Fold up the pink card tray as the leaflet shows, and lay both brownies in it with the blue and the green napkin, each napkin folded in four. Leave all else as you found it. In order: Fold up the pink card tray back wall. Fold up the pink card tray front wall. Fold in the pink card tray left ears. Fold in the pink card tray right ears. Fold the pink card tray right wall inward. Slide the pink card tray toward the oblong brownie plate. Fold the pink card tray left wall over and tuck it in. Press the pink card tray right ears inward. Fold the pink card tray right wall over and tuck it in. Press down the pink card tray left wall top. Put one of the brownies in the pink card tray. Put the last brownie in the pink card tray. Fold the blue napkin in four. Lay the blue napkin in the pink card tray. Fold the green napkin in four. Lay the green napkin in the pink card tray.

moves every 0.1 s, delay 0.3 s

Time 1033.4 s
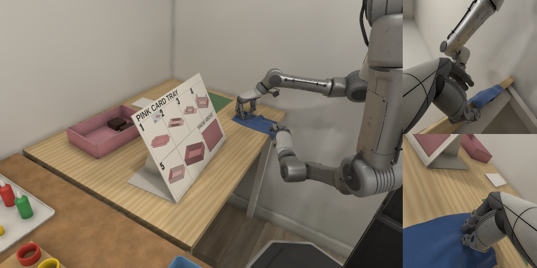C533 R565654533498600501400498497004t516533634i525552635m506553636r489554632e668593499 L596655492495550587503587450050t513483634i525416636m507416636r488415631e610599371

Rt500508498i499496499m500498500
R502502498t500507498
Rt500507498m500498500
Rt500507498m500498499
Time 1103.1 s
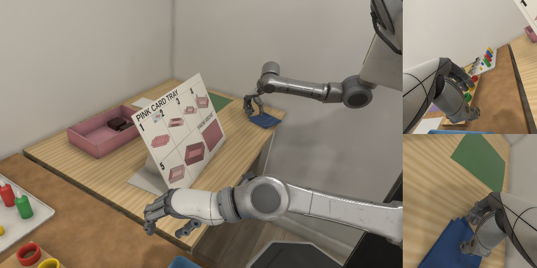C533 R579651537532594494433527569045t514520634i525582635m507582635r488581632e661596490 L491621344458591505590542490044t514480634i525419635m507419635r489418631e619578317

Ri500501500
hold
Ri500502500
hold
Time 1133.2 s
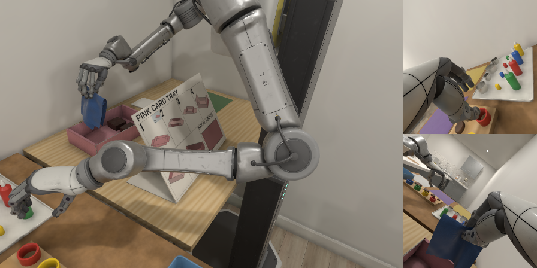C533 R411605466480585451468447421000t517540635i525554635m507554637r488552631e493547559 L421621353458591494590542513044t514480634i525419635m507419635r489418631e552578360

R501499498t503524491
Rt503524491
Rt503524491
Rt503524491
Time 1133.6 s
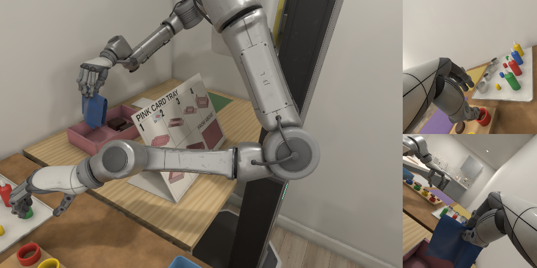C533 R411605467479585451468447422000t517540635i525554635m507554637r488552631e493547559 L421621353458591494590542513044t514480634i525419635m507419635r489418631e552578360

Rt503524491
Rt503524491
Rt503524491
Rt503524491
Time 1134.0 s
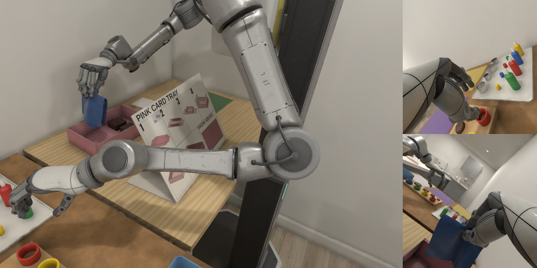C533 R411605466479585451468447422000t517540635i525554635m507554637r488552631e493547559 L421621353458591494590542513044t514480634i525419635m507419635r489418631e552578360

Rt503524491
Rt503524491
Rt503524491
Rt503524491
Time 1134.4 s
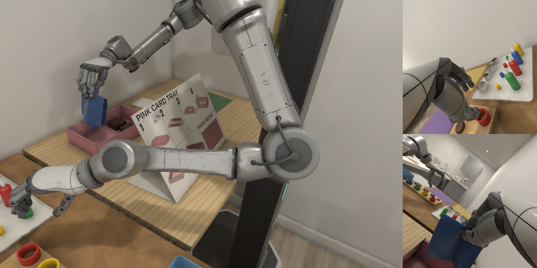C533 R411605466479585451468447422000t517540635i525554635m507554637r488552631e493547559 L421621353458591494590542513044t514480634i525419635m507419635r489418631e552578360

Rt503524491
Rt503524491
R500508499499500500500t503524491
R499519498t503524491
R499527497499500500500t503524491
R498528496499500501500t503524491
R498529497498500501500t503524491
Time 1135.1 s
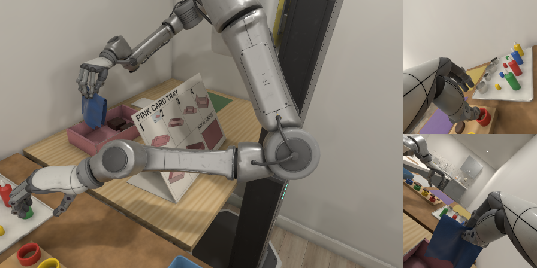C533 R411605466479585451468447422000t517540635i525554635m507554637r488552631e493548558 L421621353458591494590542513044t514480634i525419635m507419635r489418631e552578360

R499528498t503524491
R500519498499500501500t503524491
R501508499t503524491
Rt503524491
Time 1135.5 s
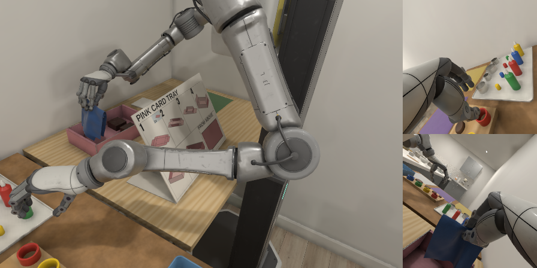C533 R410618465479583449468445423000t517540635i525554635m507554637r488552631e494557550 L421621353458591494590542513044t514480634i525419635m507419635r489418631e552578360

Rt503524491
Rt503524491
Rt503524491
Rt503524491
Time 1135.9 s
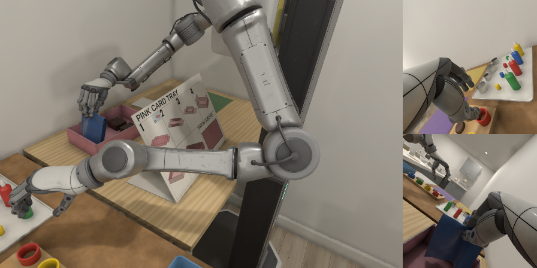C533 R409624464479583448469444424000t517540635i525554635m507554637r488552631e495561546 L421621353458591494590542513044t514480634i525419635m507419635r489418631e552578360

R501498501t503524491
Rt503524491
Rt503524491
Rt503524491
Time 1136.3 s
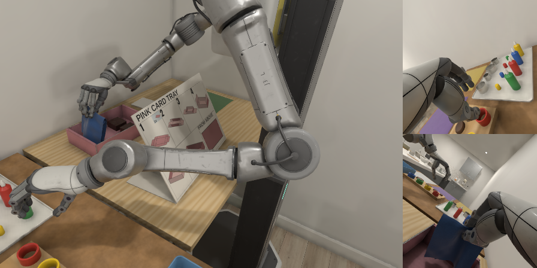C533 R409624464479583448469444423000t517540635i525554635m507554637r488552631e495561546 L421621353458591494590542513044t514480634i525419635m507419635r489418631e552578360

Rt503524491
Rt503524491
Rt503524491
Rt503524491
R502502501t503524491
R503506502499500501500t503524491
R503510502498500501500t503524491
R503511502497500501500t503524491
R504510505t503524491
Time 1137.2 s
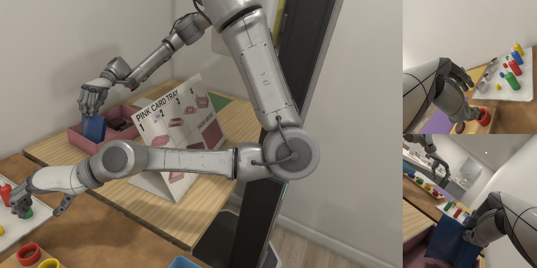C533 R409624464479583448469444423000t517540635i525554635m507554637r488552631e495561546 L421621353458591494590542513044t514480634i525419635m507419635r489418631e552578360

R507509509t503524491
R508509512499500501500t503524491
R509509513t503524491
R509510513t503524491
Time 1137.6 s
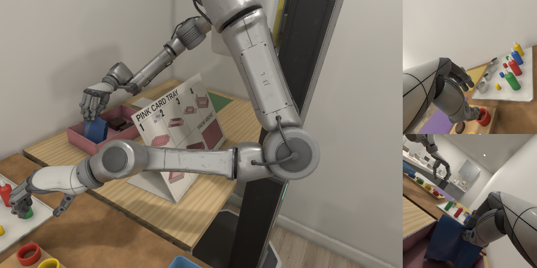C533 R410629465478581446469441425000t517540635i525554635m507554637r488552631e497565543 L421621353458591494590542513044t514480634i525419635m507419635r489418631e552578360

R509511512t503524491
R509512510500500499500t503524491
R509513510501500499500t503524491
R508513510502500499500t503524491
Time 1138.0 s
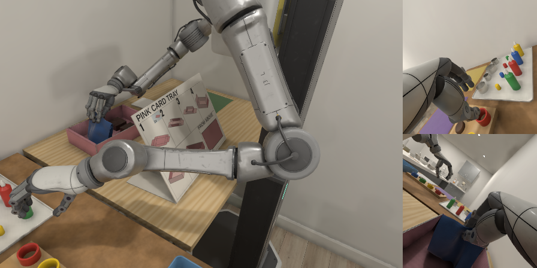C533 R413632470477580445470440426000t517540635i525554635m507554637r488552631e500567545 L421621353458591494590542513044t514480634i525419635m507419635r489418631e552578360

R506513509504500499500t503524491
R505513507506500498500t503524491
R505512506506500498500t503524491
R505509505504500498500t503524491
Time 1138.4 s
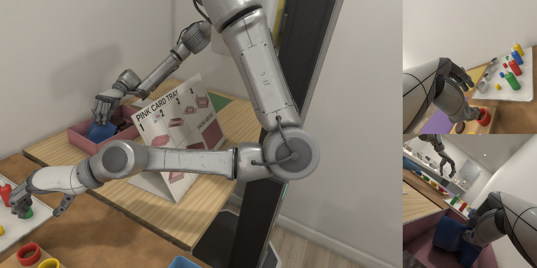C533 R416639475478581446469441425000t517540635i525554635m507554637r488552631e502569545 L421621353458591494590542513044t514480634i525419635m507419635r489418631e552578360

R503504503502500499500t503524491
Rt503524491
Rt503524491
Rt503524491
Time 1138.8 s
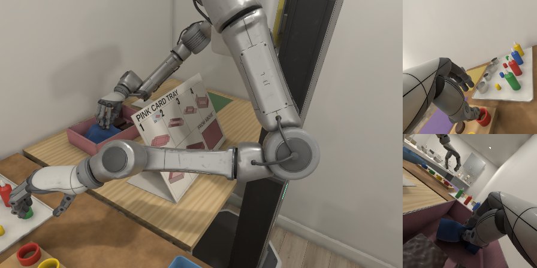C533 R418644477480585452467448421000t517540635i525554635m507554637r488552631e502569545 L421621353458591494590542513044t514480634i525419635m507419635r489418631e552578360

Rt503524491
R501497499t503524491
R498486494t503524491
R494473489499500501500t503524491
R491466486t503524491
R491465485t503524491
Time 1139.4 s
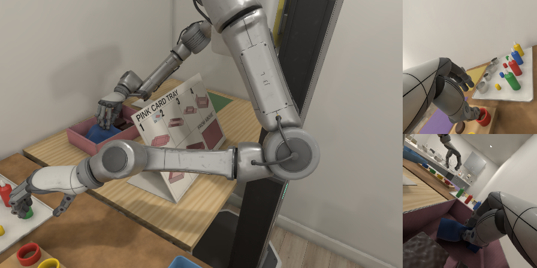C533 R418644477481586452467448421000t517540635i525554635m507554637r488552631e502569545 L421621353458591494590542513044t514480634i525419635m507419635r489418631e552578360

R492465485t503524491
R493465487t503524491
R494465489500500500500t503524491
R494465489501500499500t503524491
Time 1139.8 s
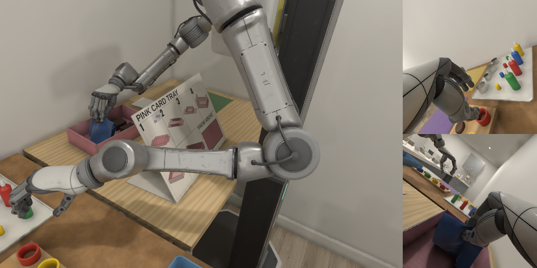C533 R414632472480585452468448421000t517540635i525554635m507554637r488552631e499563549 L421621353458591494590542513044t514480634i525419635m507419635r489418631e552578360

R494465489t503524491
R494466488501500500500t503524491
R492474486501500500500t503524491
R490483482501500500500t503524491
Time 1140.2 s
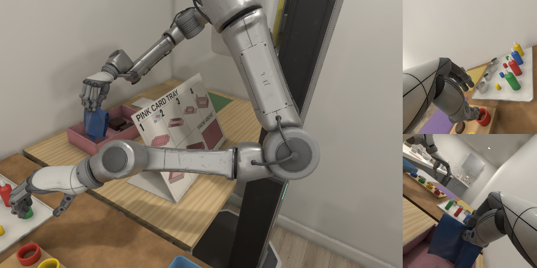C533 R411618467481586453467449421000t517540635i525554635m507554637r488552631e494555553 L421621353458591494590542513044t514480634i525419635m507419635r489418631e552578360

R488488480501500500500t503524491
R489489481501500500500t503524491
R493492488t503524491
Rt503524491
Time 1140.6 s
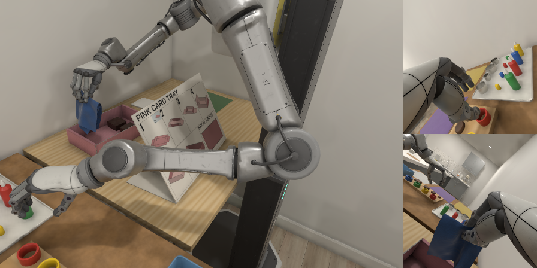C533 R407607461481587454467450420000t517540635i525554635m507554637r488552631e488547552 L421621353458591494590542513044t514480634i525419635m507419635r489418631e552578360

Rt503524491
Rt503524491
Rt503524491
Rt503524491
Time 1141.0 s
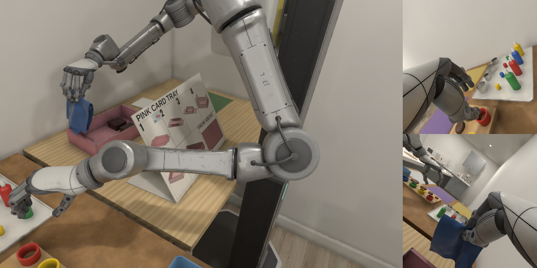C533 R403605455481587455467451419000t517540635i525554635m507554637r488552631e484544547 L421621353458591494590542513044t514480634i525419635m507419635r489418631e552578360

R501499499t503524491
R498502494501500500500t503524491
R492505486t503524491
R488508480501500499500t503524491
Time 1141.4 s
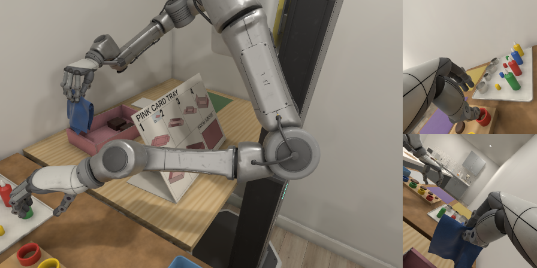C533 R403605455481587455467451419000t517540635i525554635m507554637r488552631e484544547 L421621353458591494590542513044t514480634i525419635m507419635r489418631e552578360

R487509478t503524491
R491514484501500500500t503524491
R497521493t503524491
R501525500t503524491
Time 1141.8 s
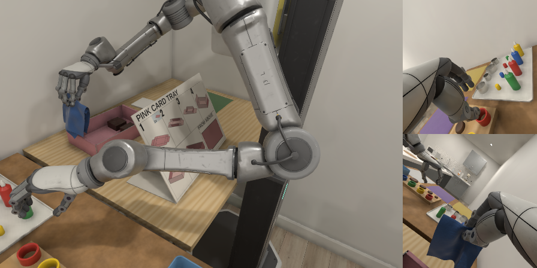C533 R401606452482588456467452419000t517540635i525554635m507554637r488552631e482545539 L421621353458591494590542513044t514480634i525419635m507419635r489418631e552578360

R502526501t503524491e504513479
R501518500t503524491
R501507499t503524491
Rt503524491
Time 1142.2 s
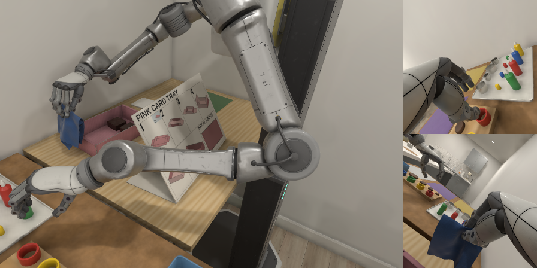C533 R397616446483588456466453418000t517540635i525554635m507554637r488552631e481550529 L421621353458591494590542513044t514480634i525419635m507419635r489418631e552578360

Rt503524491
Rt503524491
Rt503524491
R502499501t503524491
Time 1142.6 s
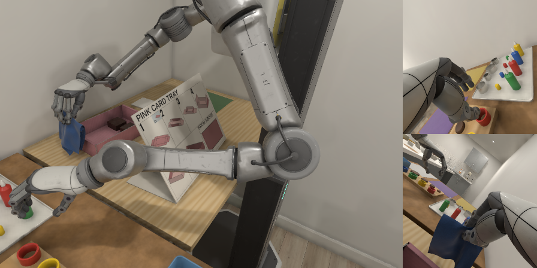C533 R397621446482588456466453418000t517540635i525554635m507554637r488552631e482552524 L421621353458591494590542513044t514480634i525419635m507419635r489418631e552578360

Rt503524491
Rt503524491
R502498501t503524491
Rt503524491
Rt503524491
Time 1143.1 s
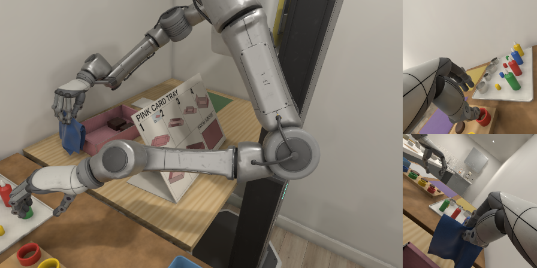C533 R397621446482588456466453418000t517540635i525554635m507554637r488552631e482552525 L421621353458591494590542513044t514480634i525419635m507419635r489418631e552578360

Rt503524491
Rt503524491
Rt503524491
R503504503499500501500t503524491
R506512507497500501500t503524491e505510497
R509517512496500502500t503524491e508512501
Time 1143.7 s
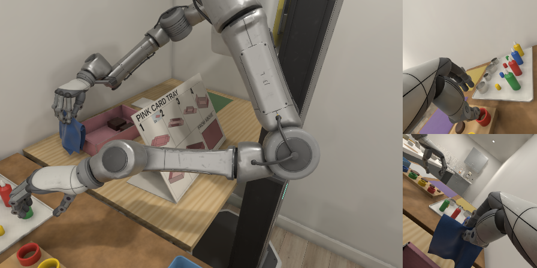C533 R397620446482588457466453418000t517540635i525554635m507554637r488552631e482552525 L421621353458591494590542513044t514480634i525419635m507419635r489418631e552578360

R512515517496500502500t503524491e510513509
R515513520497500501500t503524491e512513514
R515512521497500501500t503524491
R515512520497500501500t503524491
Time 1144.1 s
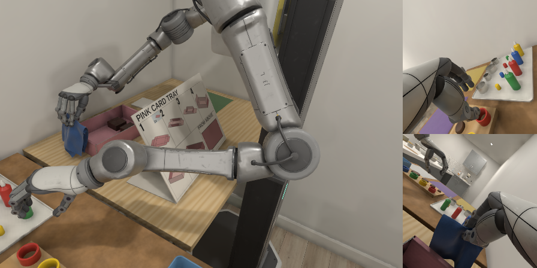C533 R399625448481586453467450420000t517540635i525554635m507554637r488552631e484556525 L421621353458591494590542513044t514480634i525419635m507419635r489418631e552578360

R515513519497500501500t503524491
R514513519498500501500t503524491
R513513520498500501500t503524491
R514513519t503524491
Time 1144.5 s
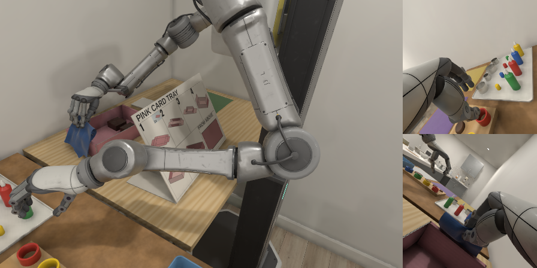C533 R404630456479584450468446422000t517540635i525554635m507554637r488552631e489561532 L421621353458591494590542513044t514480634i525419635m507419635r489418631e552578360

R513513518t503524491
R512513516t503524491
R511512515t503524491
R511511515t503524491
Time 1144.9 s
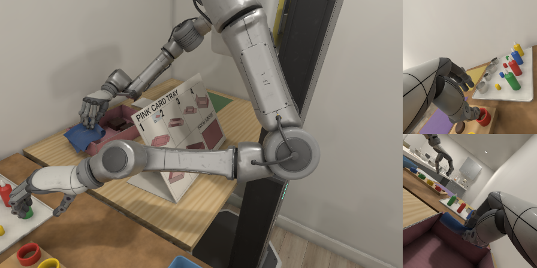C533 R409636464478582447468443424000t517540635i525554635m507554637r488552631e495565537 L421621353458591494590542513044t514480634i525419635m507419635r489418631e552578360

R510508513t503524491
R508505511501500500500t503524491
R508505509502499499500t503524491
R508505510t503524491
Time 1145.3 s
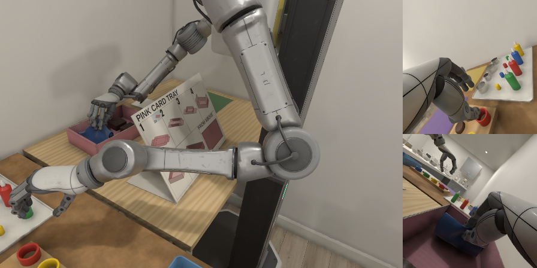C533 R414642471478582447468443424000t517540635i525554635m507554637r488552631e498568539 L421621353458591494590542513044t514480634i525419635m507419635r489418631e552578360

R507505510502500499500t503524491
R506503508t503524491
R504501504t503524491
Rt503524491
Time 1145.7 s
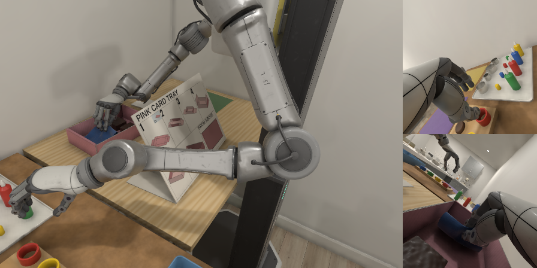C533 R417645475479583449469445423000t517540635i525554635m507554637r488552631e500568542 L421621353458591494590542513044t514480634i525419635m507419635r489418631e552578360

Rt503524491
Rt503524491
Rt503524491
Rt503524491
R502501502503500499500t503524491
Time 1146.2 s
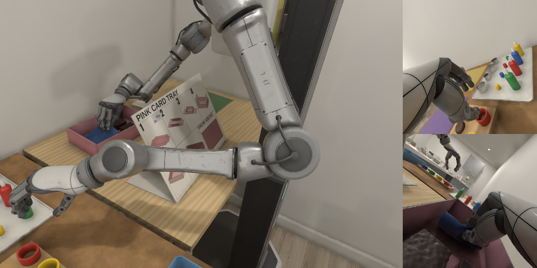C533 R418646477480584450468446422000t517540635i525554635m507554637r488552631e501569544 L421621353458591494590542513044t514480634i525419635m507419635r489418631e552578360

R503502504506501498500t503524491
R504502505508501497500t503524491
R504502505508501497500t503524491
R504503505508501497500t503524491
R503503505508501497500t503524491
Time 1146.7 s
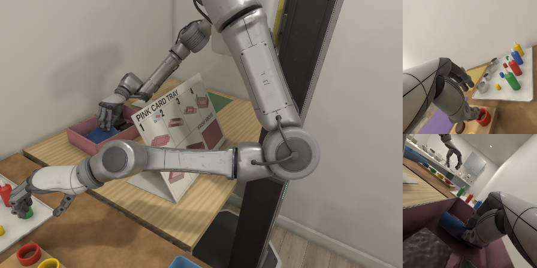C533 R418647478481586453467450420000t517540635i525554635m507554637r488552631e500567545 L421621353458591494590542513044t514480634i525419635m507419635r489418631e552578360

R502501503505500498500t503524491
Rt503524491
Rt503524491
Rt503524491
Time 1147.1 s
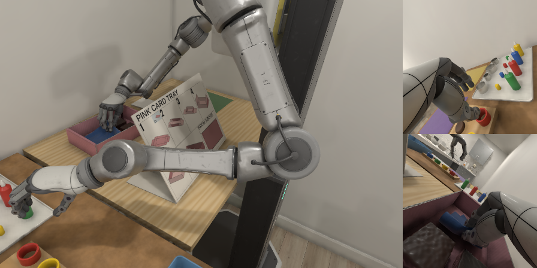C533 R420649481484592464463461416000t517540635i525554635m507554637r488552631e499563549 L421621353458591494590542513044t514480634i525419635m507419635r489418631e552578360

Rt503524491
Rt502517493i498493497m499496496r500503501
Rt500506497i500503499m500505498r500509501
Rt500498499i500510500m500510498r500511501
Rt499496500i500512500m500510499r500510500
Rt499494501i500509499m500507500
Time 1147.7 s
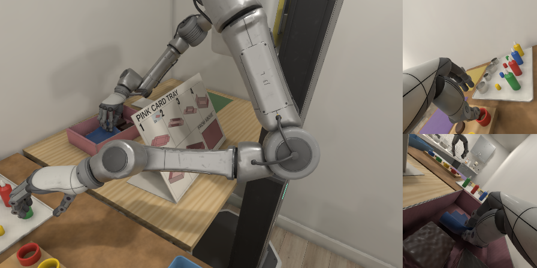C533 R420649481485593465463462415000t517540635i524554635m507555636r488553631e498562549 L421621353458591494590542513044t514480634i525419635m507419635r489418631e552578360

Rt500497501i500503500m500502501
R502498500t500498500i500501500m500502501r500502500
Rt500498500i500501500m500502500r500503500
Rt500497500i500502500r500503500
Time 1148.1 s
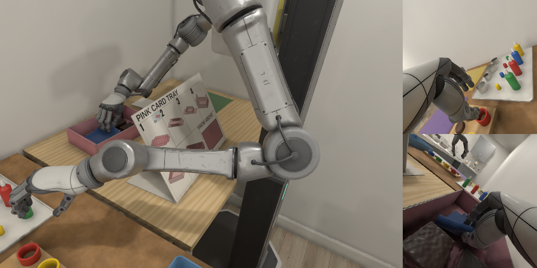C533 R420649481485593465463462415013t516536634i525566635m507565635r488565632e498562549 L421621353458591494590542513044t514480634i525419635m507419635r489418631e552578360

R501498501
Rm500501500
Rt500498500i500502500m500502500r500502500
Rm500502500
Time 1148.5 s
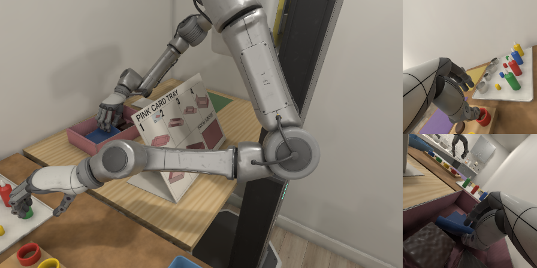C533 R420649481485593465463462415018t516534634i525568635m507567635r488568632e498562549 L421621353458591494590542513044t514480634i525419635m507419635r489418631e552578360

hold
Rt500498500i500502500m500503500r500503500
R501498500i500502500
hold
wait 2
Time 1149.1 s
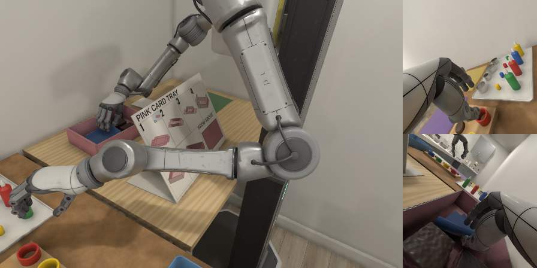C533 R420648481485593465463462415023t515531634i525570635m507570635r488571632e498562550 L421621353458591494590542513044t514480634i525419635m507419635r489418631e552578360

R503495502
R504492504
R505490506
R505489505
R505482506
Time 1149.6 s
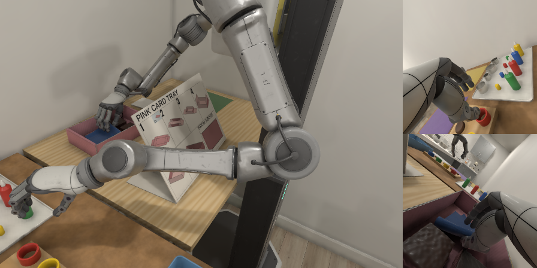C533 R420648481485593465463462415026t515530634i525572635m507572635r488573632e498562550 L421621353458591494590542513044t514480634i525419635m507419635r489418631e552578360

R505475507
R506471508
R507471509500501500500t500498500i500502500m500501500r500501500
R508472515498504501500t499495500i500505500m500505500r500505500
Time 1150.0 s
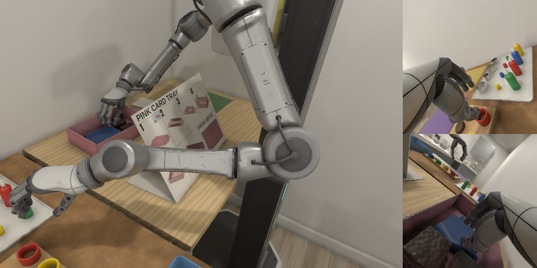C533 R422643483485593466463462415026t515530634i525572635m507572635r488573632e499558556 L421621353458591494590542513044t514480634i525419635m507419635r489418631e552578360

R511475522496508502500t500498500i500501500m500501500r500501500
R513476527495511502500t499496500i500503500m500503500r500503500
R513476528495511502500t500498500i500501500m500501500r500501500
R512476528495511503500t499495500i500505500m500505500r500505500
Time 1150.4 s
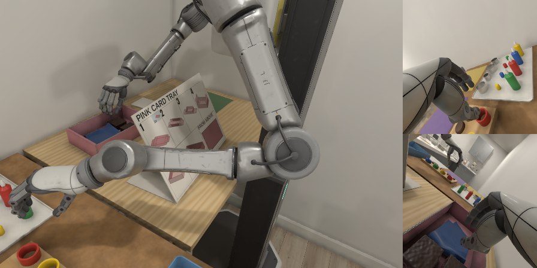C533 R424631488483592466461462416030t515528634i525574635m507574635r488574632e502550567 L421621353458591494590542513044t514480634i525419635m507419635r489418631e552578360

R511478525496510503500t499493500i500507500m500507500r500507500
R508487516498506501500t498491500i500510500m500510500r500510500
R504495506499502500500t499491500i500509500m500509500r500509500
hold
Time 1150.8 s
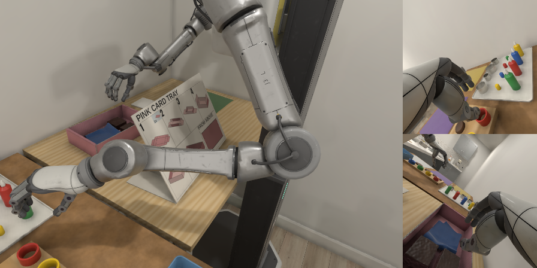C533 R428621499475589463450455426036t514524634i525577635m507577635r488578632e516551580 L422621353458591494590542513044t514480634i525419635m507419635r489418631e552578360

R500500499
hold
hold
R502500500
